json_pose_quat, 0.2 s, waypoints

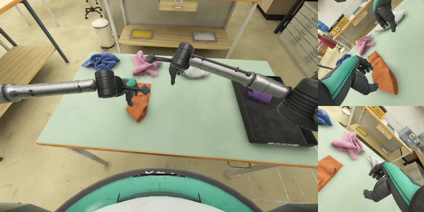R 546 -66 916, 0 0 -100, 100 -8 0, 47, tips 15 16 124, 21 77 125, 4 78 126, -12 78 122, -28 80 109. L 433 113 903, -2 1 -100, -99 15 2, 43, tips 15 -18 125, 21 -76 125, 4 -76 125, -12 -76 122, -28 -79 109. Base. Head 0 54. Camera 93 0 1370, 54 0 -84, 0 -100 0
{"right": {"position": [0.546, -0.066, 0.916], "rotation": [0.000, -0.735, -0.678, -0.001], "gripper": 0.047, "thumb": [0.015, 0.016, 0.124], "index": [0.021, 0.077, 0.125], "middle": [0.004, 0.078, 0.126], "ring": [-0.012, 0.078, 0.122], "little": [-0.028, 0.080, 0.109]}, "left": {"position": [0.433, 0.113, 0.903], "rotation": [0.007, 0.652, -0.758, -0.010], "gripper": 0.043, "thumb": [0.015, -0.018, 0.125], "index": [0.021, -0.076, 0.125], "middle": [0.004, -0.076, 0.125], "ring": [-0.012, -0.076, 0.122], "little": [-0.028, -0.079, 0.109]}, "base": [0.000, 0.000, 0.000], "head": [0.000, 0.949]}

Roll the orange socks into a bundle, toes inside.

{"right": {"thumb": [0.015, 0.015, 0.124], "middle": [0.004, 0.078, 0.125], "ring": [-0.013, 0.078, 0.122], "little": [-0.028, 0.079, 0.110]}, "left": {"position": [0.417, 0.114, 0.896], "rotation": [-0.008, 0.652, -0.758, 0.009], "gripper": 0.046, "thumb": [0.015, -0.017, 0.125], "index": [0.021, -0.077, 0.125], "middle": [0.004, -0.077, 0.125], "ring": [-0.012, -0.077, 0.122]}}
